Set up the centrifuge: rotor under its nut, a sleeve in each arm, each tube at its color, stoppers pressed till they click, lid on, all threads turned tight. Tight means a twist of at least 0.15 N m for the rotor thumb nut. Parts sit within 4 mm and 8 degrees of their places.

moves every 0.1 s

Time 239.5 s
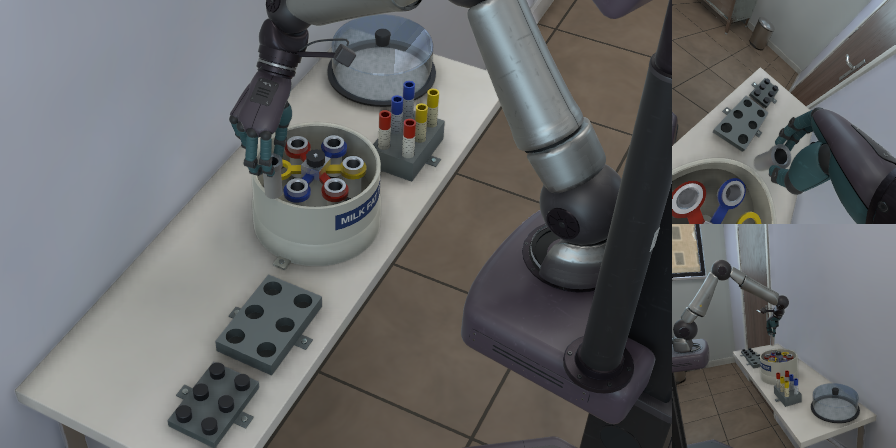C545 R473786571500600500458500409027t516525624i524566625m506567625r490543556l478541551e541691551

R504495567500491500500e488530537
R504509555500492500500e487531535
R503521540500493500500e488530530
R502525523500495500500
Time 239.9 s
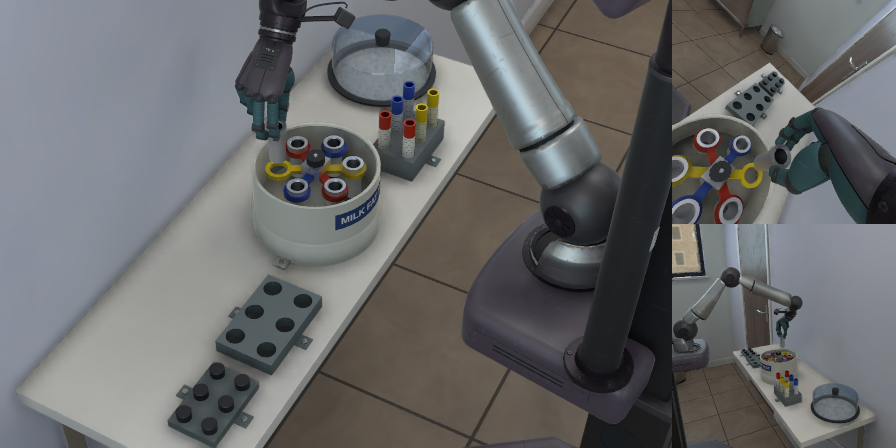C545 R474787590500600499467499406027t516525624i524566625m506567625r490543556l478541551e538700562

R501522511
R501514504501498500500
hold
R501502500
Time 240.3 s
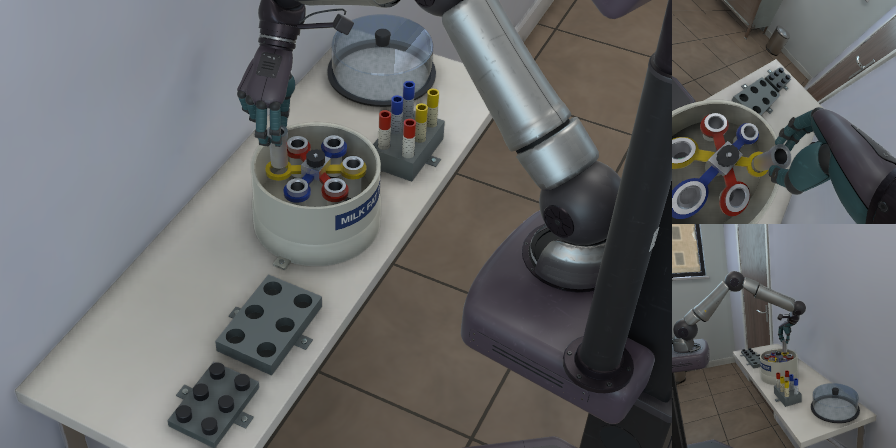C545 R474793593500600500470500405027t516525624i524566625m506567625r490543556l478541551e536704565

hold
hold
R501502499500500502500
R501503499501500503500
R502504499
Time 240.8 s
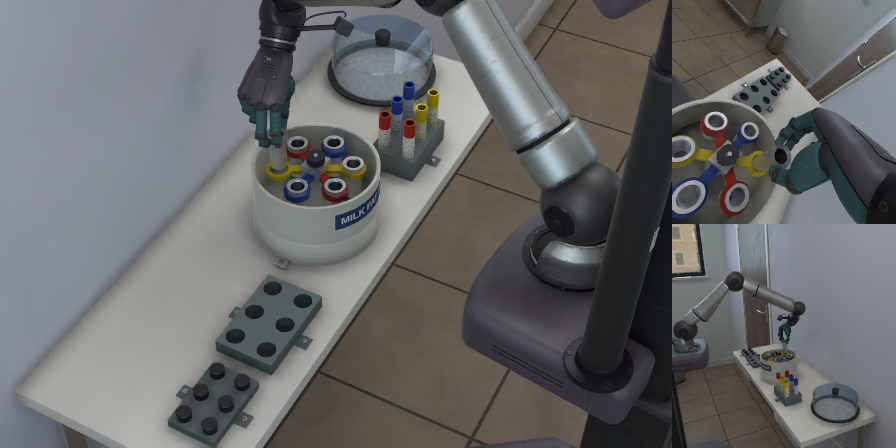C545 R474794593499600500470500405027t516525624i524566625m506567625r490543556l478541551e536704565

R502503499500500502500
R501505499
R501507499500500501500
R501513499
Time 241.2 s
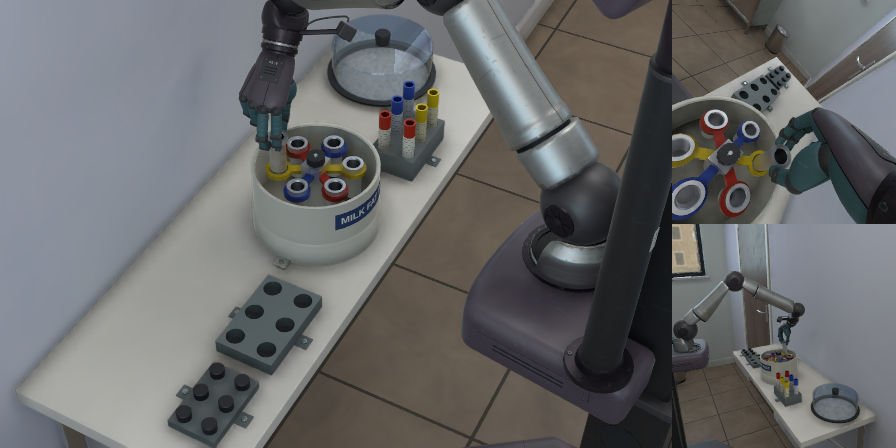C545 R474795592497600500470499405027t516525624i524566625m506567625r490543556l478541551e536704565

R501519499
R501529499
R501536499
R501533499
